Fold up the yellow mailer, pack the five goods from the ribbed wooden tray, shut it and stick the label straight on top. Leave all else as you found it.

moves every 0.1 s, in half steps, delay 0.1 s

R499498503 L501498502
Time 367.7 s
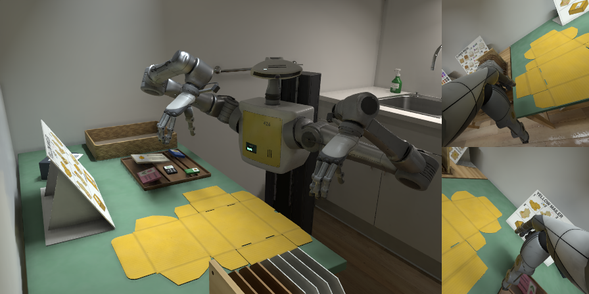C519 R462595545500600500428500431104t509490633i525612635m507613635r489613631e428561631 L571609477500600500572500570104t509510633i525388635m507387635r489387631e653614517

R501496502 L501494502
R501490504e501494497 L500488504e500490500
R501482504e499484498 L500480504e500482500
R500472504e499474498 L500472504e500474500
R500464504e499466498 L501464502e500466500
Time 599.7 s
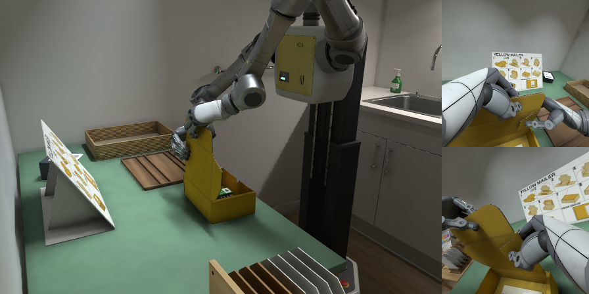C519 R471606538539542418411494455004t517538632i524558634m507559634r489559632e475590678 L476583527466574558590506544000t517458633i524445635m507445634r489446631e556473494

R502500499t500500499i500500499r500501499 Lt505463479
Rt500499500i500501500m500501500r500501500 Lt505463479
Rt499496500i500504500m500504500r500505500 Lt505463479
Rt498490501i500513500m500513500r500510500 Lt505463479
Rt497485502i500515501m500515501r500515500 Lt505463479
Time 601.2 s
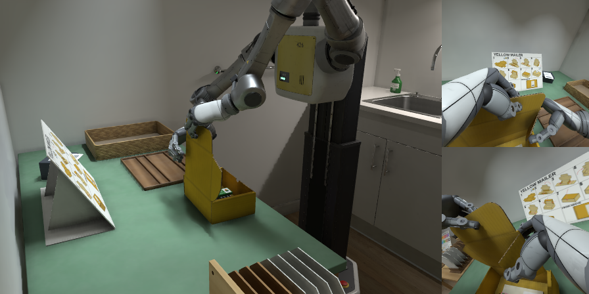C519 R472607537539542418411495455065t511505633i524586635m506586635r488587632e476590677 L476583527466574558590506544000t517458633i524445635m507445634r489446631e556473494

R500498504t501506500 Lt505463479
R500498506500498500500t501506501 Lt505463479
R501498508500494500500t501505501 Lt505463479
R502498510500492500500 Lt505463479
R502500514502494499500t500503500 Lt505463479
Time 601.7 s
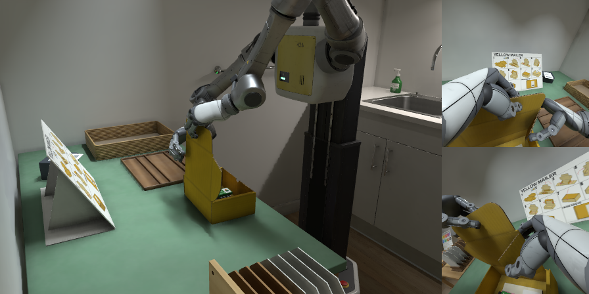C519 R472606539541542419412495453058t512512634i524586635m506586635r488587632e475589678 L476583527466574558590506544000t517458633i524445635m507445634r489446631e556473494

R500500517502494499500 Lt505463479
R499498518t500501500 Lt505463479
R495498519500494500500 Lt505463479
R491498521500492500500 Lt505463479
R487498520500492500500t500499500 Lt505463479
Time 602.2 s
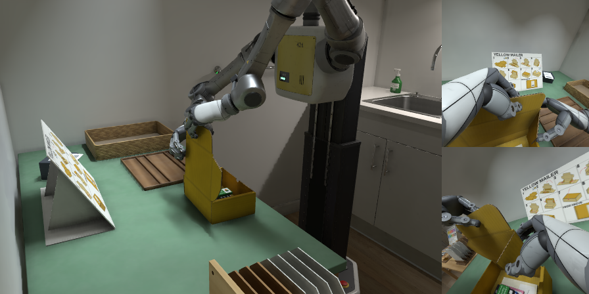C519 R472606543545543422415495448056t513514634i524586635m506586635r488587632e473586683 L476583527466574558590506544000t517458633i524445635m507445634r489446631e556473494

R482498520500490500500 Lt505463479
R477498524500492500500 Lt505463479
R472498533 Lt505463479
R471498540t500501500 Lt505463479
R467500541 Lt505463479
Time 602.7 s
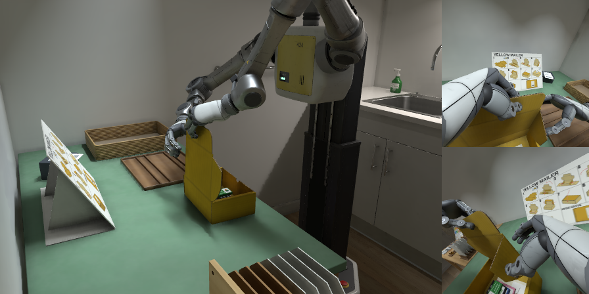C519 R467606550550543425418495443057t512513634i524586635m506586635r488587632e470580689 L476583527466574558590506544000t517458633i524445635m507445634r489446631e556473494

R472500533 Lt505463479
R487498516t500501500 Lt505463479
Lt505463479
Lt505463479
Lt505463479
Lt505463479
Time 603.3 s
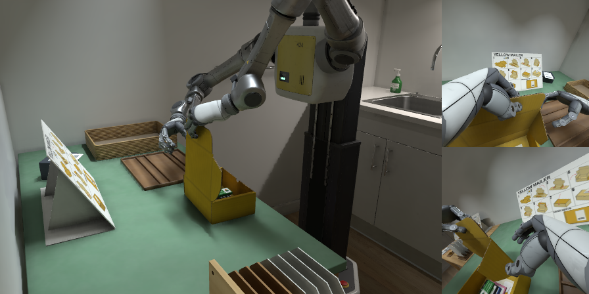C519 R461606557550543425418495443056t513515634i524586635m506586635r488587632e470577695 L476583527466574558590506544000t517458633i524445635m507445634r489446631e556473494

Lt505463479
R499502498 Lt505463479
Lt505463479
Lt505463479
Lt505463479
Lt505463479
L500500500500500500500t505463479
Lt505463479
Lt505463479
